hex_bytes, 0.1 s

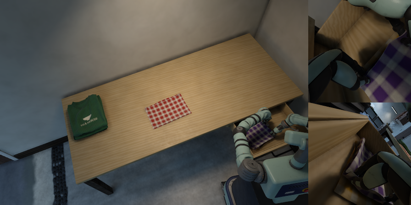R 784 1695 653, -12 99 -4, -93 -12 -35, 0, tips 13 29 104, 18 41 105, 3 42 105. L 742 1696 761, -17 98 -8, -90 -19 -40, 1, tips 15 -24 104, 17 -37 104, 4 -38 105. Base. Camera 2394, -8 86 50, 100 9 0

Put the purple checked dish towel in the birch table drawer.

800800800800800800BDC7F975F82480288D8137FF86480A8037FB7FF800800800BC37F588C81980077E80680377680F800800800
